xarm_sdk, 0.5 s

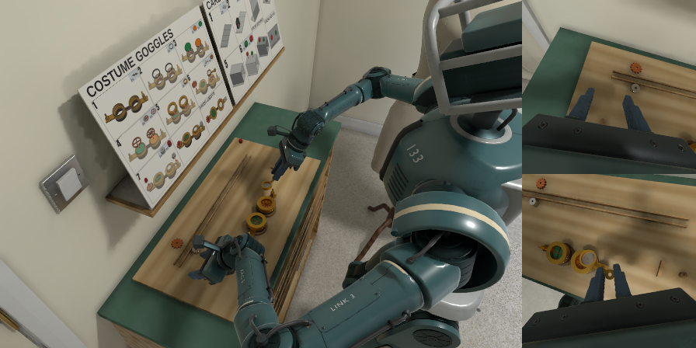R 460 -127 102, 38 26 -89, 48 -88 -6, 17. L 531 242 81, 68 1 -73, 2 -100 1, 52. Base. Camera 196 625 911, 27 -65 -71, -92 -39 0
right.set_servo_cartesian([459.9, -127.4, 102.1, -176.4, -27.0, 26.9])
right.set_gripper_position(130)
left.set_servo_cartesian([531.2, 242.5, 81.4, 179.3, -42.8, 1.8])
left.set_gripper_position(403)
base.move(0.0, 0.0, 0.0)

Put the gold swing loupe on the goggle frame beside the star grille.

right.set_servo_cartesian([447.3, -117.1, 86.6, -179.5, -34.4, 46.3])
right.set_gripper_position(82)
base.move(-0.1, 0.0, 0.0)
